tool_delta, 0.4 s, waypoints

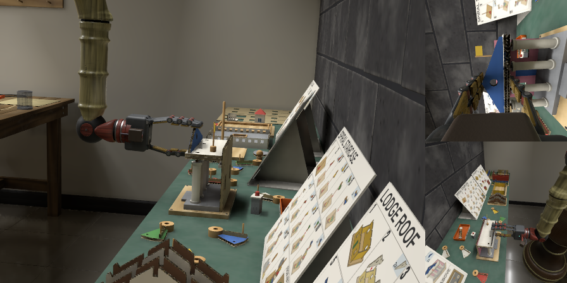R -38 267 1430, 99 4 -13, -4 100 1, 63. Camera 441, 1 19 98, 100 -4 0

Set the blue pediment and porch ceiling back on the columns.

R500510500500500500498
